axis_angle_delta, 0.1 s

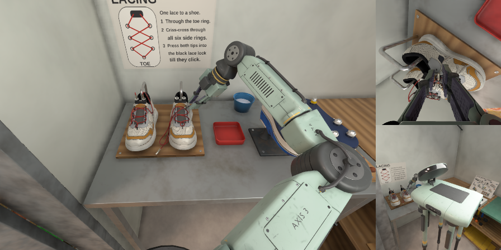R 766 -213 147, 35 45 -82, -87 -16 -46, 17. Base. Head -17 41. Camera 236 -25 522, 72 -22 -66, -29 -96 0

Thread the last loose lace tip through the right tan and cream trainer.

position: 0.5 0.4 -0.9; rotation: 0.59 0.10 0.80 1.9; gripper: 0.0
base: 0.0 0.0 0.0
